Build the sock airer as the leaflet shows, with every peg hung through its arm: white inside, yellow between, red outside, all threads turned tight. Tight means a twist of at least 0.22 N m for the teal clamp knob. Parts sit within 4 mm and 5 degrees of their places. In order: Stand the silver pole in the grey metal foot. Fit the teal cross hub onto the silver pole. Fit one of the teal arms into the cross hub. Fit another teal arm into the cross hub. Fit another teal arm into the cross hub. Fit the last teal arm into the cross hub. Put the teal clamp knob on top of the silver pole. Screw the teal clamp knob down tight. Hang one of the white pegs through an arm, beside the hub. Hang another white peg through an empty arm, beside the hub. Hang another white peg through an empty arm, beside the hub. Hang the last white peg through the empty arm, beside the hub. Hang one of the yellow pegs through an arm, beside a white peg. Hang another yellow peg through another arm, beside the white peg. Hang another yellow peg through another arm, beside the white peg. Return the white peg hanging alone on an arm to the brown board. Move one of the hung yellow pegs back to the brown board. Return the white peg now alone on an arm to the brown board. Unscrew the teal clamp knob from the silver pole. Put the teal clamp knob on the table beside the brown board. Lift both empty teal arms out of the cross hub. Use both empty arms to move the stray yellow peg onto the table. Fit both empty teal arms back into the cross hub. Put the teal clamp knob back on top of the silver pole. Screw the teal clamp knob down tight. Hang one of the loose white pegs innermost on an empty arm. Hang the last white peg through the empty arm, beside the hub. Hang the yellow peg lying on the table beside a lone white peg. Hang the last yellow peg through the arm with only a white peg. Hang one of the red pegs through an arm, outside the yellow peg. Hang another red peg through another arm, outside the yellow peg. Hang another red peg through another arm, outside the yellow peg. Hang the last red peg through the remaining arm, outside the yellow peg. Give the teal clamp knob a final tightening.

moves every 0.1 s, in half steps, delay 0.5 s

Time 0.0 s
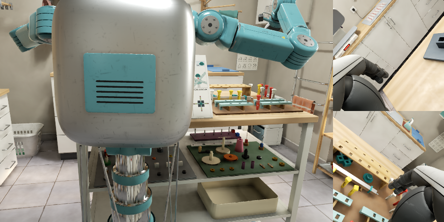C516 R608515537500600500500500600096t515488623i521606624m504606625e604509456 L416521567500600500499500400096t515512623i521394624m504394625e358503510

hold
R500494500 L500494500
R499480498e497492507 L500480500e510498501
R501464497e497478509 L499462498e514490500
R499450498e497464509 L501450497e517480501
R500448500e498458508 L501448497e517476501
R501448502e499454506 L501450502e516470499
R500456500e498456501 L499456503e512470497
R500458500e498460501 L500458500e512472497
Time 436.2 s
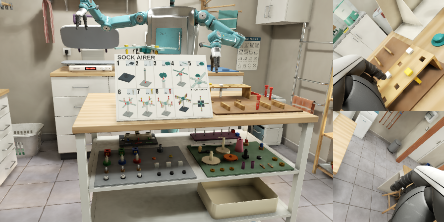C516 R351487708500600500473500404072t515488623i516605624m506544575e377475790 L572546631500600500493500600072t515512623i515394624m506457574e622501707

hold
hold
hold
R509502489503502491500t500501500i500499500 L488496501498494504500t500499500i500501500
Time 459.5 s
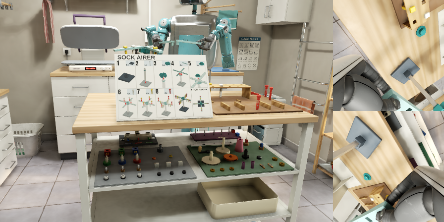C516 R494507678545489411505599490000t516539624i517551625m506545562e480541769 L552506659411494455504400505000t516460623i517447624m507455563e617539722

B466564488
B466564488
B466564488
Lt506472486i505522489 B466564488
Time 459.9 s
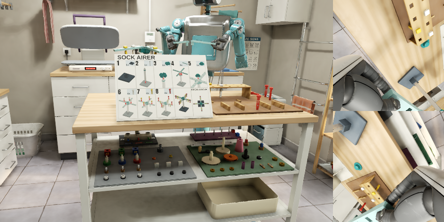C516 R518507685542489410505599490000t516539624i517551625m506545562e508541776 L576506664410494458504400505000t516460623i517447624m507455563e643539725

R500500500 B466564489
B466563489
B467562489
B469559489
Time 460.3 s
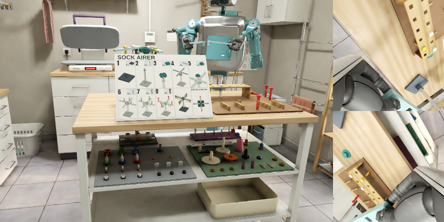C516 R546507692539489409504599490000t516539624i517551625m506545562e539541783 L603506669408494461504400505000t516460623i517447624m507455563e672539727

B470557489
B471555490
B472552491
B474548491
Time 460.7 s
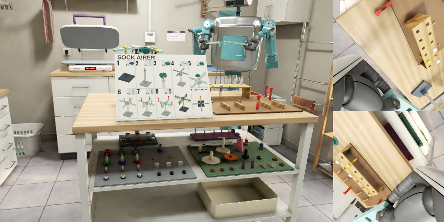C516 R575507698536489407504599489000t516539624i517551625m506545562e570541789 L630506673407494464505400505000t516460623i517447624m507455563e702539728

B476545491
B478542492
B480537493
B482533494
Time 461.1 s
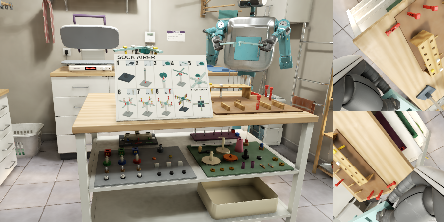C516 R600507702532489406504599489000t516539624i517551625m506545562e599541794 L655506675406494467505400504000t516460623i517447624m507455563e728539728

B484529495
Rt505530485i504476488 B487524496
B490519497
B492514498
